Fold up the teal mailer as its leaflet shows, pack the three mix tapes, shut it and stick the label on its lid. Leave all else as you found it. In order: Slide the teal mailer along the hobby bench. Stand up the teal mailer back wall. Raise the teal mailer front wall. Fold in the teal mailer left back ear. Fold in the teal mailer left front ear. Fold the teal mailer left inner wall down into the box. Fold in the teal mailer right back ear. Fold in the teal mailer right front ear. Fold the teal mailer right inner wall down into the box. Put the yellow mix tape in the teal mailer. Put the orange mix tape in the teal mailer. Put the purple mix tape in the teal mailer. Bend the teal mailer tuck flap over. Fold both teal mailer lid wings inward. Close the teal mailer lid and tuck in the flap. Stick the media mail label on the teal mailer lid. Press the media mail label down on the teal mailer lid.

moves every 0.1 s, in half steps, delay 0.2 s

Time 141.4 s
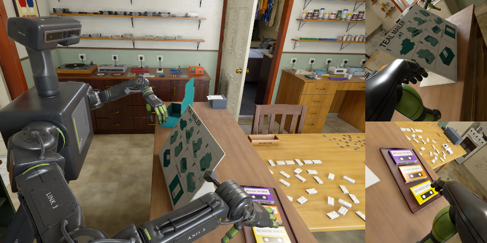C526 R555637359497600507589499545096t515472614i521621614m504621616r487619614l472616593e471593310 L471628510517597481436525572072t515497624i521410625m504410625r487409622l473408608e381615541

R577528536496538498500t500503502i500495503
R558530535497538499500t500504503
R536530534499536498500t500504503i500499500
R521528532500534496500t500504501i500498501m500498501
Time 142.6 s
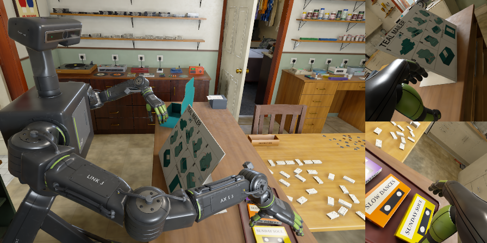C526 R578650372500600505600500499096t515479618i521615619m504615620r488616617l472612596e485597335 L471628510517597481436525572072t515497624i521410625m504410625r487409622l473408608e381615541

hold
hold
hold
R499516491500502500500
R503534485
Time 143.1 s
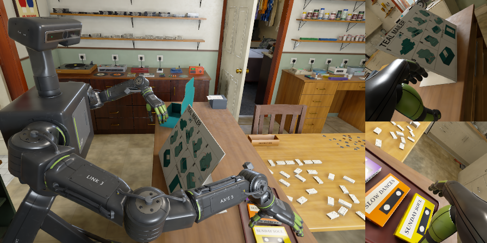C526 R578650371500600505600500499096t515479618i521615619m504615620r488616617l472612597e485597335 L471628510517597481436525572072t515497624i521410625m504410625r487409622l473408608e381615541

R502540487e501510509
R499532494
R499524498
R497518499
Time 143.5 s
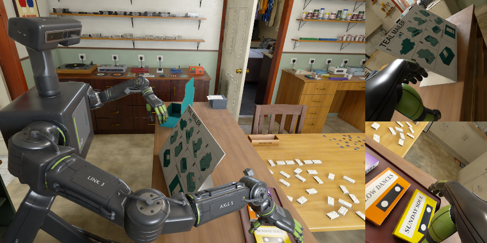C526 R579657369500600505600500498096t515479618i521615619m504615620r488616617l472612597e485599336 L471628510517597481436525572072t515497624i521410625m504410625r487409622l473408608e381615541

R497508499
hold
hold
Rt500505503i500492504m500494503r500493504l500495504
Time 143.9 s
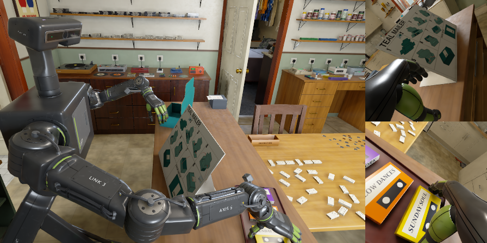C526 R579660369500600505600500498096t515479618i521615619m504615620r488616617l472612597e484601337 L471628510517597481436525572072t515497624i521410625m504410625r487409622l473408608e381615541

Rt500512506i500487506m500488505r500487505l500490507
Ri500493504m500488504
Rt500501500i500498501m500495503r500496502
Rt500499499i500500499m500496501r500498501l500498501
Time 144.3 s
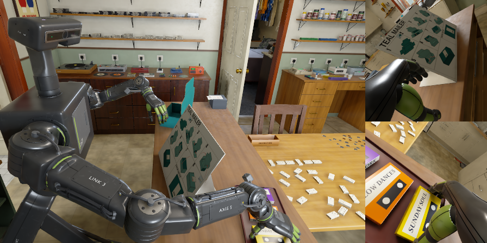C526 R579660370501600505600499498096t515484621i521608623m504609623r488607621l472605602e484601336 L471628510517597481436525572072t515497624i521410625m504410625r487409622l473408608e381615541

Rt500507502i500497501m500501500
Rt500514505i500495502m500499500r500499500
Rt500518505i500492503m500498500r500498500
Rt500518505i500491503m500497501r500497501
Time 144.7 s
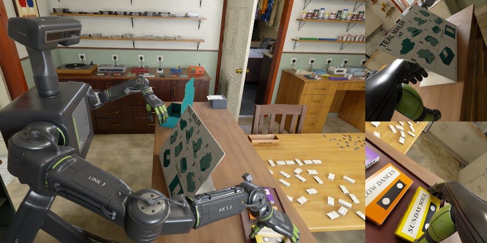C526 R579659370501600505600499498096t515484621i521608623m504607624r487606622l472602604e484600336 L471628510517597481436525572072t515497624i521410625m504410625r487409622l473408608e381615541

R498506497r500496501
Rt500516504i500490503r500495501
R498506497r500496501
R498502497
R498484497
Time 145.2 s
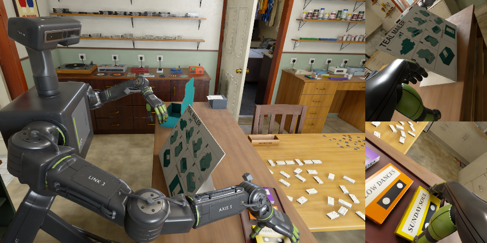C526 R579659370501600505600500498096t515485622i521607623m504607625r487606621l472602604e485600337 L471628510517597481436525572072t515497624i521410625m504410625r487409622l473408608e381615541

R497462495500498500500
R493442483500486500500
R484434472500472500500
R469438467501466502500
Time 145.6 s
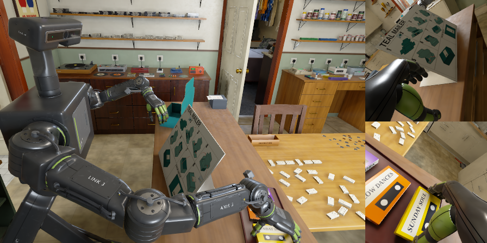C526 R578653368500600505600500502096t515485622i521607623m504607625r487606621l472602604e484598333 L471628510517597481436525572072t515497624i521410625m504410625r487409622l473408608e381615541

R456446473501466502500
R434458483500466500500
R414468492500464500500
R402476495501464502500e450486427
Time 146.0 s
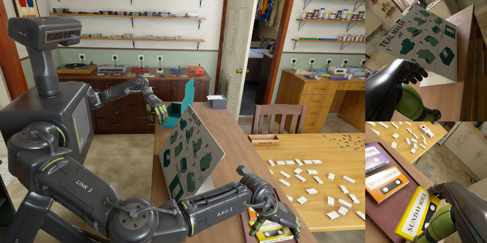C526 R569641363499600505596500527096t515485622i521607623m504607625r487606621l472602604e478594320 L471628510517597481436525572072t515497624i521410625m504410625r487409622l473408608e381615541

R400476496501464502500e447488434
R400474496501464502500e447488441
R400476496501464502500
R403476497501464502500
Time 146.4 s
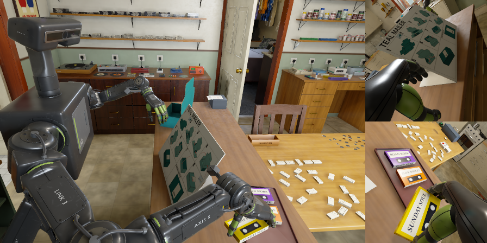C526 R548636363498600504585500552096t515485622i521607623m504607625r487606621l472602604e466592305 L471627510517597481436525572072t515497624i521410625m504410625r487409622l473408608e381615541

R403476497500466504500t499515504i499491503m500497500r501495501
R402474495500466504500
R402474495501464502500
R400476496501464502500
